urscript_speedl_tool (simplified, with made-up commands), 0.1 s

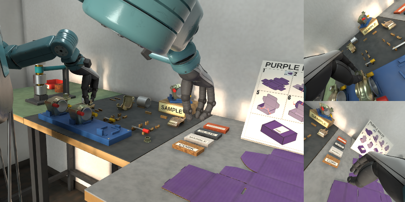R 117 189 605, 0 100 0, 82 0 58, 17, tips 15 31 124, 21 62 126, 4 63 125. L -211 238 890, 0 100 0, -38 0 -92, 6, tips 15 -31 125, 15 -60 126, 6 -43 74. Base. Camera 335, 1 25 97, 100 -6 0

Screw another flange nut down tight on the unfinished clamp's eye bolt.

right: speedl(in_tool([0.000, 0.000, 0.000, 0.00, 0.00, 0.00]), a=5)
right: rq_move(209)
right: set_thumb([0.000, 0.000, 0.000])
right: set_index([0.000, 0.000, 0.000])
right: set_middle([0.000, 0.000, 0.000])
left: speedl(in_tool([0.001, 0.004, -0.001, 0.02, -0.01, 1.87]), a=5)
left: rq_move(255)
left: set_thumb([0.011, -0.063, -0.018])
left: set_index([0.010, 0.051, -0.030])
left: set_middle([0.000, 0.000, -0.031])
set_base([0.000, 0.000, 0.00])
